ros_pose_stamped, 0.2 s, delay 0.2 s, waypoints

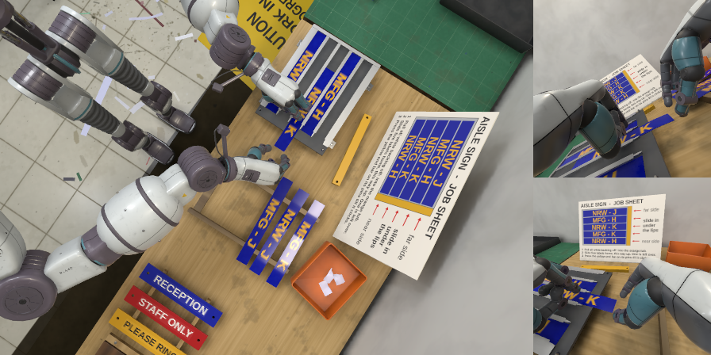R 612 109 71, 0 57 -82, 100 1 1, 15, tips 21 33 154, 23 83 155, 9 54 93. L 604 234 88, 60 -1 -80, -80 -1 -60, 0, tips 30 -55 100, 26 -60 154, 8 -54 93. Base. Camera 670 -19 1041, -4 6 -100, 83 55 0
right_pose: {position: {x: 0.6122, y: 0.1089, z: 0.0711}, orientation: {x: -0.670, y: -0.679, z: -0.213, w: 0.210}}
right_gripper: {position: 0.0152}
right_thumb: {thumb_x: 0.0215, thumb_y: 0.0331, thumb_z: 0.1535}
right_index: {index_x: 0.0231, index_y: 0.0833, index_z: 0.1551}
right_middle: {middle_x: 0.0085, middle_y: 0.0540, middle_z: 0.0927}
left_pose: {position: {x: 0.6041, y: 0.2340, z: 0.0883}, orientation: {x: -0.674, y: 0.667, z: -0.230, w: 0.219}}
left_gripper: {position: 0.0000}
left_thumb: {thumb_x: 0.0297, thumb_y: -0.0546, thumb_z: 0.1000}
left_index: {index_x: 0.0261, index_y: -0.0604, index_z: 0.1539}
left_middle: {middle_x: 0.0082, middle_y: -0.0544, middle_z: 0.0932}
base: {forward: 0.0000, left: 0.0000, turn_left: 0.000}

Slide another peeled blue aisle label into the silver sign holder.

right_pose: {position: {x: 0.6115, y: 0.1085, z: 0.0681}, orientation: {x: -0.672, y: -0.678, z: -0.213, w: 0.210}}
right_gripper: {position: 0.0140}
right_thumb: {thumb_x: 0.0216, thumb_y: 0.0329, thumb_z: 0.1538}
right_index: {index_x: 0.0226, index_y: 0.0836, index_z: 0.1551}
right_middle: {middle_x: 0.0084, middle_y: 0.0540, middle_z: 0.0911}
left_pose: {position: {x: 0.6039, y: 0.2332, z: 0.0848}, orientation: {x: -0.674, y: 0.668, z: -0.228, w: 0.218}}
left_thumb: {thumb_x: 0.0300, thumb_y: -0.0548, thumb_z: 0.1001}
left_index: {index_x: 0.0261, index_y: -0.0599, index_z: 0.1540}
base: {forward: 0.0000, left: 0.0002, turn_left: 0.000}
